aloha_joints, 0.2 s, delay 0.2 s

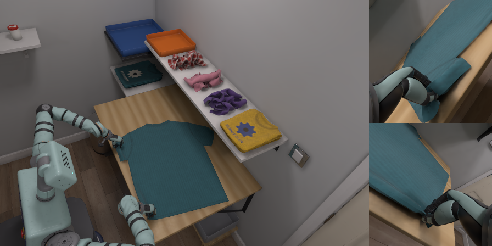R joints 103 63 -93 132 -162 99 -99, 488 -140 25, 0 -1 -100, 98 -19 0, 0, tips 12 31 106, 19 43 106, 2 42 106. L joints 46 102 -44 125 76 -46 58, 497 349 27, 0 0 -100, -98 19 0, 0, tips 13 -32 104, 17 -45 105, 2 -44 104. Torso joints 128. Base. Camera 282 -704 1330, 38 58 -72, 87 -48 7
[0.804, 1.787, -0.775, 2.174, 1.319, -0.807, 1.007, 0.00, 0.013, -0.032, 0.104, 0.017, -0.045, 0.105, 0.002, -0.044, 0.104, 1.795, 1.095, -1.623, 2.306, -2.830, 1.729, -1.733, 0.00, 0.012, 0.031, 0.106, 0.019, 0.043, 0.106, 0.002, 0.042, 0.106, 0.128, 0.000, 0.000, 0.000]

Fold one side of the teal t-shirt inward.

[0.758, 1.874, -0.771, 2.274, 1.224, -0.779, 1.164, 0.00, 0.016, -0.060, 0.090, 0.016, -0.024, 0.095, 0.004, -0.036, 0.100, 1.788, 1.116, -1.620, 2.327, -2.831, 1.693, -1.750, 0.00, 0.017, 0.065, 0.089, 0.015, 0.023, 0.095, 0.004, 0.032, 0.100, 0.128, 0.000, 0.000, 0.000]
